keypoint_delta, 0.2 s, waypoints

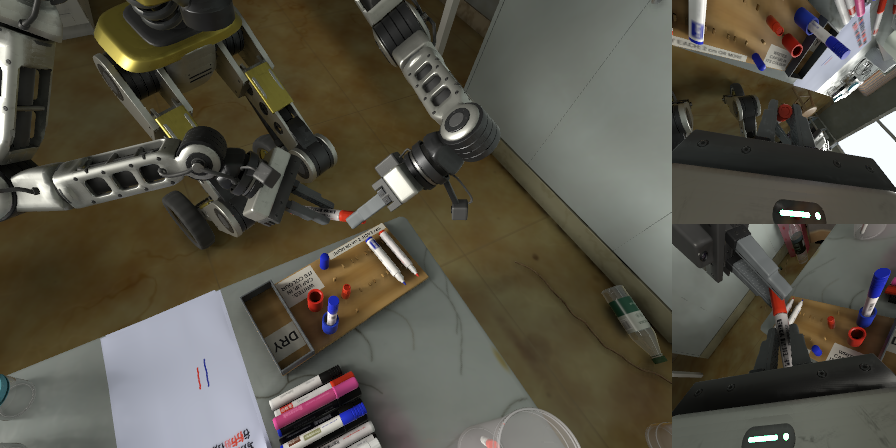R 1 497 336, 83 55 -9, -26 24 -93, 17. L 58 483 317, -65 74 -18, -45 -57 -69, 18. Base. Camera 670, 4 85 53, 100 -4 0

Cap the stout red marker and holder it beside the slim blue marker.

R518492492495504485503496516 L497501500506509514489488489 B500500500
